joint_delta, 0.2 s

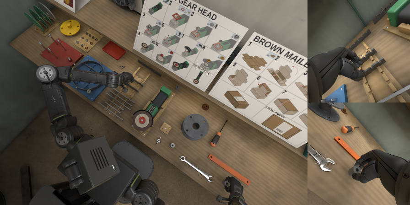R joints 119 121 -109 108 89 -65 -17, 331 -553 52, 0 0 -100, 100 8 0, 17, tips 13 24 104, 21 54 105, 5 53 105, -8 36 47, -18 35 42. L joints 112 62 -116 124 59 -63 71, 501 225 72, 0 1 -100, -100 1 0, 15, tips 13 -26 105, 19 -53 105, 6 -53 105, -8 -34 55, -18 -33 50. Torso joints 613. Base. Camera 190 -158 1013, 29 18 -94, 57 -82 2

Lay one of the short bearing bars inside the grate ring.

R500500501500501499500485t501521493i498489497m500490496r500500500l500500500 L499495501499499500505501t500500500i500500500m500499500r500500500l500500500 B500500500
